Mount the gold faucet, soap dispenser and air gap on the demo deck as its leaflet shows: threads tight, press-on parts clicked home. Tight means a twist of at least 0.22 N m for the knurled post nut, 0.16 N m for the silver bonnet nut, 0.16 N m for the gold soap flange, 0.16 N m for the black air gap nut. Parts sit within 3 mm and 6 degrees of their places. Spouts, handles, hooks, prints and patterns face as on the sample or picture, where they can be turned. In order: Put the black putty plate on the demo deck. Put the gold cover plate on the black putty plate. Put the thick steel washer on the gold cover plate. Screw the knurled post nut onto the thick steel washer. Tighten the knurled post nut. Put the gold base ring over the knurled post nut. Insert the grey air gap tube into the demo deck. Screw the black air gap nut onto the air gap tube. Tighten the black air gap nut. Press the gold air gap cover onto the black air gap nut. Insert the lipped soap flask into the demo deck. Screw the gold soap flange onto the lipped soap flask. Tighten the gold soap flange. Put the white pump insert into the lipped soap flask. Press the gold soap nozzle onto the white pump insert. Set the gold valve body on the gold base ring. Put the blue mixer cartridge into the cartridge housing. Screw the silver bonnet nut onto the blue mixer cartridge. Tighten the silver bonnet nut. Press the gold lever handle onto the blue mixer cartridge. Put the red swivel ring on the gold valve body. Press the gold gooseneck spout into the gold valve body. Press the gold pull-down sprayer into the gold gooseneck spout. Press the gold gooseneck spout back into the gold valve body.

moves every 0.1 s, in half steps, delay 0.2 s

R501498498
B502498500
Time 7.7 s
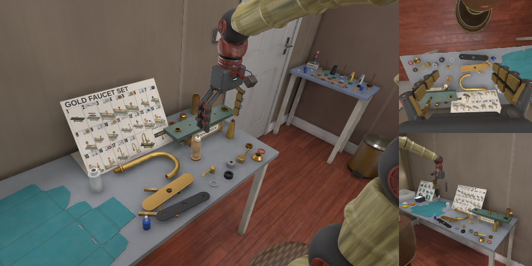C535 R532600412501600500425501433132e573492323

B508492500
B516483500
B524474500
B530466500
R505498504 B536460500
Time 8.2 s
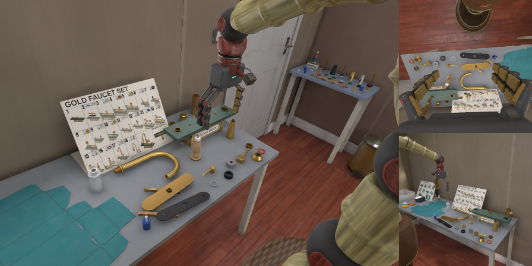C535 R533600422501600500425501433132e573492332

B540456500
B543454500
B543453500
B542455500
B539458500
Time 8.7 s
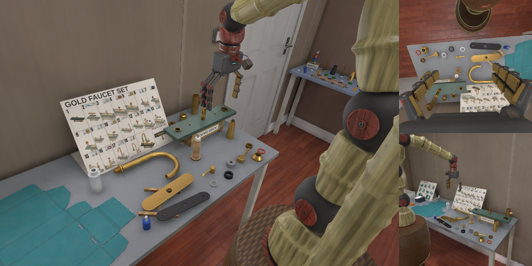C535 R536600450501600500425501434132e576492361

B534463500
B528469500
B521476500
B514485500
hold
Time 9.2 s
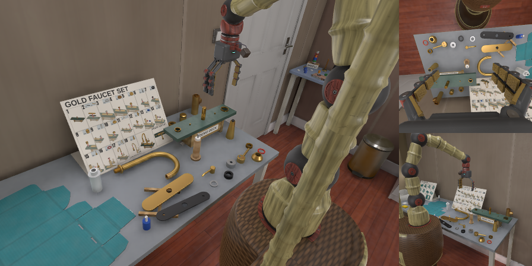C535 R539600475501600500425500434132e579492384

hold
hold
hold
hold
hold
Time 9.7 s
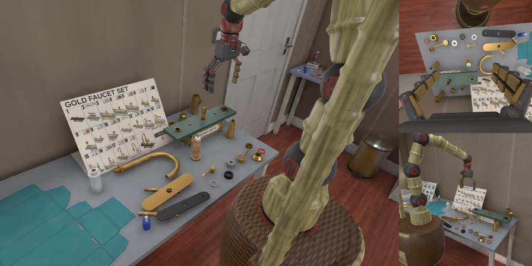C535 R538600475501600500425501434132e579492387

hold
hold
hold
R501502498
R501512498e496516507
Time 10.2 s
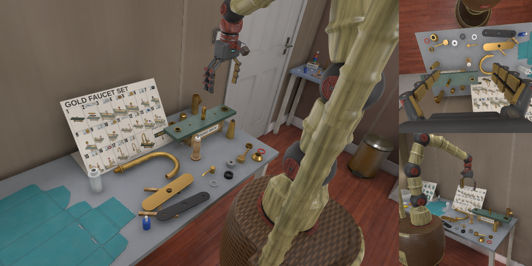C535 R538600476501600500425501434132e579492387

R501528498e498532506
R501542498e498544506
R501550498e495546509
R501548498e496546507
R501546498e498546506
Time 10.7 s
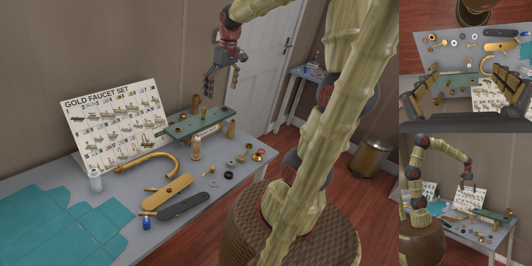C535 R538609476501600500425501434132e579499387

R503540500e498546506
R503540497e498544506
R503538497e498544506
R501540498e498544506
R503540500e498544506
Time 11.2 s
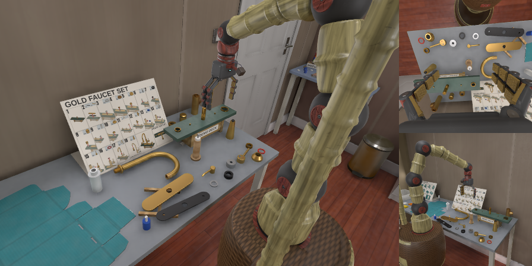C535 R538622476501600500425501433132e579510387

R501538498e498544506
R501538498e497544503
R501532498e499544502
R501518498e499534502
hold
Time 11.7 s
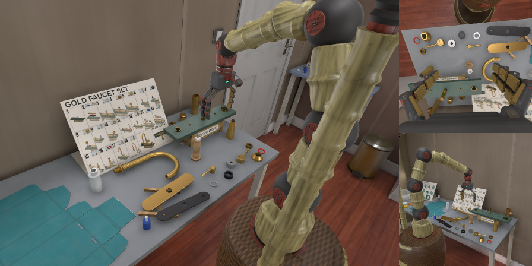C535 R538632476501600500425501433132e579521387

R501496498
hold
hold
hold
R501502493500496500460
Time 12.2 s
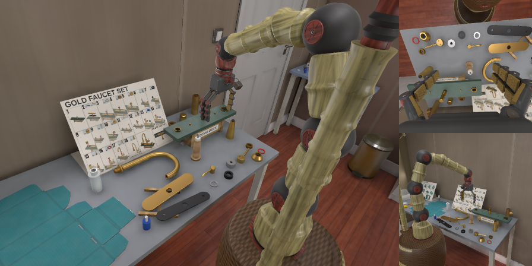C535 R538632476501600500425501434132e579523387

R499508486500490500460
R495520472499482502460
R489530460499474502500
R484538450499468502460
R483540445496464502460
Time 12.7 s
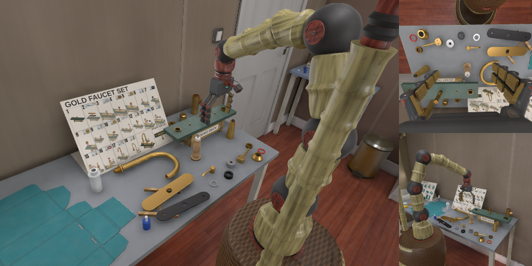C535 R536637470501600499436500423121e579523385

R483542442496462502460
R483544445497460503460
R485544443497460503461
R485544443497462503500
R483542445497462503500
